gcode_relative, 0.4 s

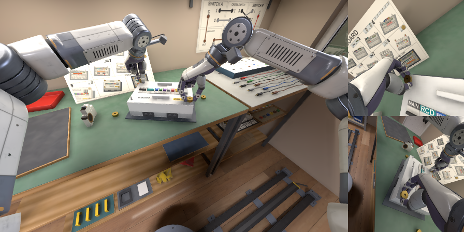R 508 -80 98, 0 -1 -100, 20 98 -1, 19, tips 15 31 124, 24 65 125, 6 65 125, -10 40 63, -21 39 57. L 685 136 98, 0 0 -100, -88 -48 0, 18, tips 16 -30 124, 23 -64 125, 6 -64 125, -10 -40 63, -21 -39 57. Base. Head -2 41. Camera 133 -3 337, 75 -3 -66, -4 -100 0

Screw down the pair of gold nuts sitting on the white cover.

T1 G91 G1 X0.0 Y0.1 Z0.0 A0.0 B-0.2 C-42.8 S3.9
T1 M100 (thumb) -0.3 1.1 -1.3
T1 M100 (index) -0.1 -1.7 -1.1
T1 M100 (middle) 0.1 -1.9 0.2
T1 M100 (ring) 0.2 0.8 -3.8
T1 M100 (little) -0.2 0.1 -3.5
T2 G91 G1 X-0.9 Y0.2 Z0.1 A0.0 B0.0 C-43.0 S3.1
T2 M100 (ring) 0.1 0.1 -3.8
T2 M100 (little) 0.2 -0.8 -3.7
